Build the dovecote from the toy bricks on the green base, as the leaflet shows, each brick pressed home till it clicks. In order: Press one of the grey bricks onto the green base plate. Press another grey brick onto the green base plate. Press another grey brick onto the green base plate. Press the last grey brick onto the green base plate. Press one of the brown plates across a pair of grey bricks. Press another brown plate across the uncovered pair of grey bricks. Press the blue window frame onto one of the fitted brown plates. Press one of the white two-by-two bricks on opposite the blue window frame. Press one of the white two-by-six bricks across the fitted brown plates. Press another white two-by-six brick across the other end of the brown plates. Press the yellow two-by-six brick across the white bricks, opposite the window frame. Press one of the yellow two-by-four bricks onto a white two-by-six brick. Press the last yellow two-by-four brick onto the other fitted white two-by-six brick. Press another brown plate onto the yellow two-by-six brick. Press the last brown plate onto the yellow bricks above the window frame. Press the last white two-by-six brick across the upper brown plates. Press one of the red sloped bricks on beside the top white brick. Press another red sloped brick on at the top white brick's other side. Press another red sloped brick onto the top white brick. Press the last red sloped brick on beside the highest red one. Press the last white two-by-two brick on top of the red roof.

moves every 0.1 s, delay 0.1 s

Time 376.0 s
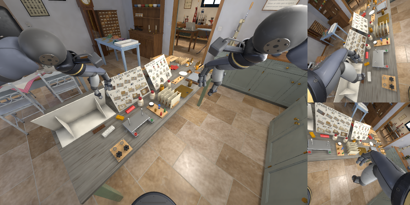C544 R551560331500600500486500599042t515518624i524576625m506575625r490541566l479539559e625534273 L447571337499600499484499401043t515482625i524424625m506424625r490459566l479461560e375540273 E500543

L488552533501503499500e499519504
L488552533501503499500e501518506
L488553533501503500500e503519509
L488554533501503500500e506520512
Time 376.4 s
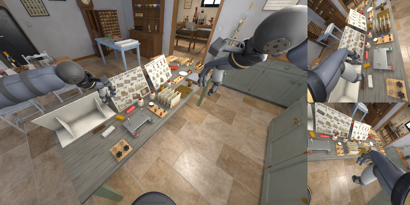C544 R551560331500600500486500599042t515518624i524576625m506575625r490541566l479539559e625534273 L441593351500600499479499402043t515482625i524424625m506424626r490459566l479461560e374548276 E500543

L488554532501503500500e507518512
L488553532501503500500e509518514
L489553532501503500500e513520517
L489554531501503499500e515523518
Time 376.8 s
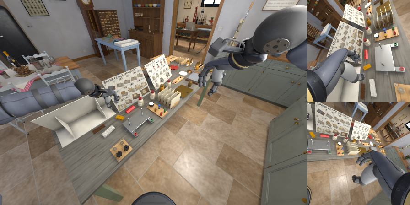C544 R551560331500600500486500599042t515518624i524576625m506575625r490541566l479539559e626534273 L436616365500600499475499403043t515482625i524424625m506424626r490459566l479461560e378556281 E500543

L489554531501503499500e517523518
L489554531501503500500e522525521
L490554530501503500500e525526521
L491553527501503500500
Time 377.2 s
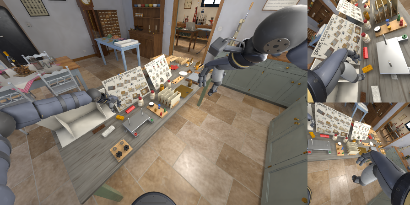C544 R551559331500600500486500599042t515518624i524576625m506575625r490541566l479539559e626534273 L431639378500600499470499405043t515482625i524424625m506424626r490459566l479461560e386566290 E500543

L492549523501502500500
L494541515501501500500
L497532508
L499517504
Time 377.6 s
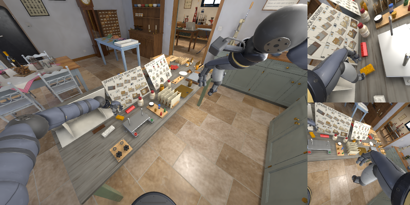C544 R551559331500600500486500599042t515518624i524576625m506575625r490541566l479539559e625534273 L428662387500600499467499406043t515482625i524424625m506424626r490459566l479461560e398581297 E500543

L500505501501500500500
hold
hold
L500510500
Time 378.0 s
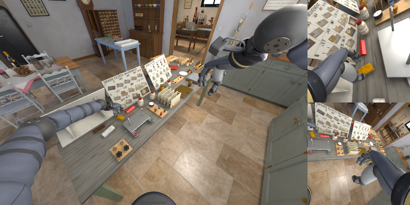C544 R551559331500600500486500599042t515518624i524576625m506575625r490541566l479539559e625534273 L427664388500600500466500406043t515482625i524424625m506424626r490459566l479461560e399582297 E500543

L499521501t500495500i500504500m500505500
L500525500i500505500m500506500
L499520501t500495500i500505500m500506500
L500512500t500495500i500505500m500506500
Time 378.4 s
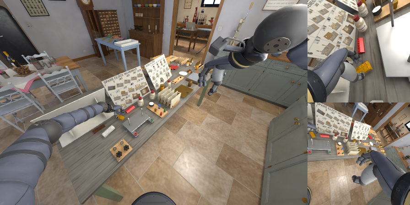C544 R551559331500600500486500599042t515518624i524576625m506575625r490541566l479539559e625534273 L427671388500600500466500406036t515479625i524427625m506428626r490459566l479461560e403587297 E500543

Lt500495500i500505500m500506500
Lt500499500i500505500m500506500
Lt500498499i500501500m500502499
Lt501484496i499506498m500507497r500500498l500500499
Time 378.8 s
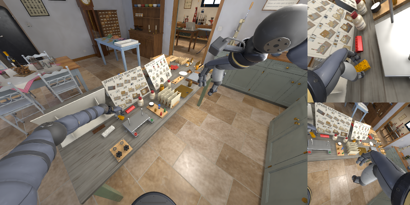C544 R551559331500600500486500599042t515518624i524576625m506575625r490541566l479539559e625534273 L427674388500600500466500406029t515477625i524433626m506434626r490459566l479461560e405589297 E500543

L500498500t503470490i498511496m499512494r500500497l500500497
L500485500t504463485i498516494m499517492l501500497
L500470498500499500500t504465486i498516495r500500497e482475499
L502456493500498500500i498517495r500500497l501499497e474464497
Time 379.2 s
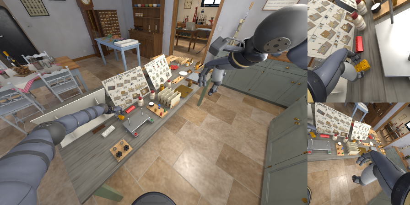C544 R551559331500600500486500599042t515518624i524576625m506575625r490541566l479539559e625534273 L427670388500600500467500406025t515474624i524433625m506434625r490460563l479461557e401584297 E500543

L504449487500498500500e470461492
L506445482500498500500m499518492r500500497l500500498e470463487
L508444478500497499500r500500497l500500498e472466484
L509445475499497499500e475470482
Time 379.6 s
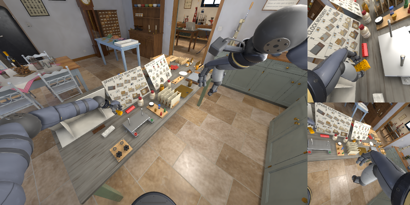C544 R551560331500600500486500599042t515518624i524576625m506575625r490541566l479539559e625534273 L429652383500600501469501405025t515474624i524433625m506434625r490460560l479460554e391572294 E500543

L510446474499497500500e478474481
L510446473r500499498l500499498e481474482
L511447472499498500500
L511447471499497500500
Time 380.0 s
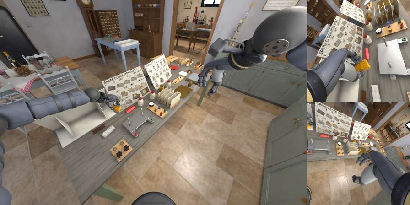C544 R551560331500600500486500599042t515518624i524576625m506575625r490541566l479539559e626534273 L433626371500600501474501404025t515474624i524433625m506434625r490459557l479460552e380558284 E500543

L511446471499497500500r499499499l500499499
L511448470499498500500
L511448470499498500500
L512448470499497500500e495479489
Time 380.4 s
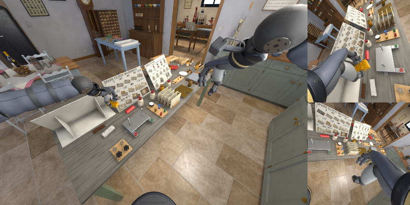C544 R551559331500600500486500599042t515518624i524576625m506575625r490541566l479539559e625534273 L438604358500600501478501402025t515474624i524433625m506434625r490458556l478459551e375550277 E500543

L512449469499497500500
L512449468499498500500
L512449468499498500500
L512450468499498500500
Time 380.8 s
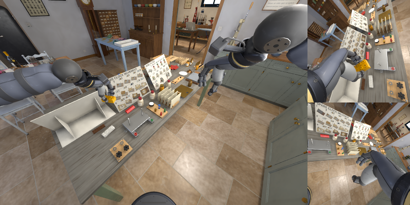C544 R551559331500600500486500599042t515518624i524576625m506575625r490541566l479539559e625534273 L443582345501600501482501402025t515474624i524433625m506434625r490458556l478459551e374543273 E500543

L512451468499498501500
L511456471499498501500e505477498
L510465476499498500500
L506479486
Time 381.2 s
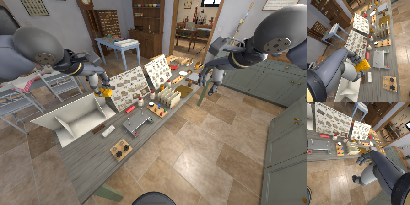C544 R551559331500600500486500599042t515518624i524576625m506575625r490541566l479539559e625534273 L448563333500600501486501401025t515474624i524433625m506434625r490458556l478459551e375534271 E500543

hold
hold
hold
hold
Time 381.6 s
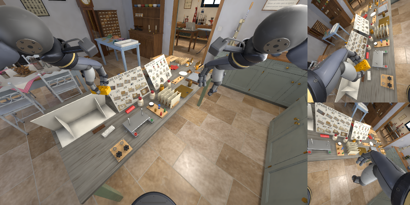C544 R551559331500600500486500599042t515518624i524576625m506575625r490541566l479539559e625534273 L449560330500600501486501401025t515474624i524433625m506434625r490458556l478459551e375533271 E500543

B500500505
B500500513
B500500523
B500500533
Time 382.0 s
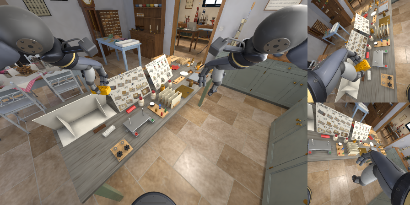C544 R551559331500600500486500599042t515518624i524576625m506575625r490541566l479539559e625534273 L449560330500600500486500401025t515474624i524433625m506434625r490458556l478459551e375533272 E500543

R497500500 L498500500 B500500542
L498500499 B500500550
B500500557
R500499500 B500500563
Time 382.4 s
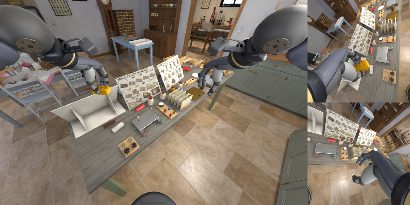C544 R551560331500600500486500599042t515518624i524576625m506575625r490541566l479539559e624534276 L449560330500600500486500401025t515474624i524433625m506434625r490458556l478459551e374534268 E500543

B500500569
R499500500 L499500500 B500500574
Lt503466486r500499500 B500500578
B501500580
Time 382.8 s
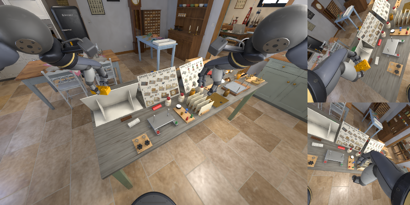C544 R551560331500600500486500599042t515518624i524576625m506575625r490541566l479539559e623534277 L448560330500600500486500401025t515474624i524433625m506434625r490458556l478459551e373534267 E500543

B501500582
B500500583
B500500582
L500499498 B500500580
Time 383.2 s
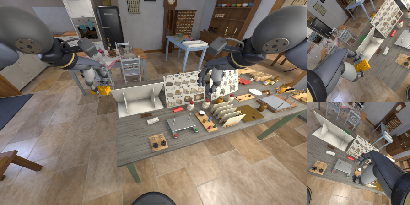C544 R551560331500600500486500599042t515518624i524576625m506575625r490541566l479539559e625534273 L448560330500600500486500401025t515474624i524433625m506434625r490457556l478459551e375534271 E500543

B500500577
B500500573
B500500568
B500500562
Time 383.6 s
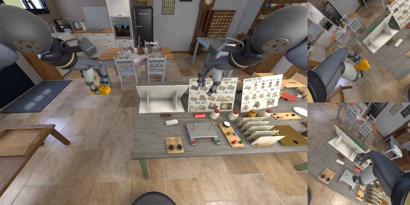C544 R551559331500600500486500599042t515518624i524576625m506575625r490541566l479539559e625534273 L449560330500600500486500401025t515474624i524433625m506434625r490457556l478459551e375534271 E500543

L501500500 B500500555
B501500547
B501500539
R501500500 B500500530
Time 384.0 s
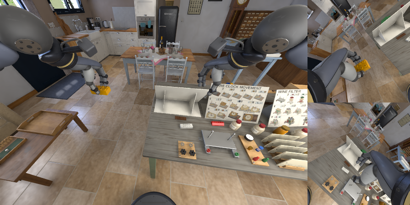C544 R551559331500600500486500599042t515518624i524576625m506575625r490541566l479539559e625534275 L449560330500600500486501401025t515474624i524433625m506434625r490457556l478459551e375534270 E500543

R502500500 B500500520
L502499500 B500500510
R502500499
hold
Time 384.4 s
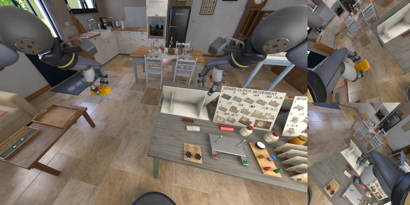C544 R551559331500600500486500599042t515518624i524576625m506575625r490541566l479539559e626534273 L449560330500600500486500401025t515474624i524433625m506434625r490457556l478459551e376534272 E500543

hold
hold
hold
hold
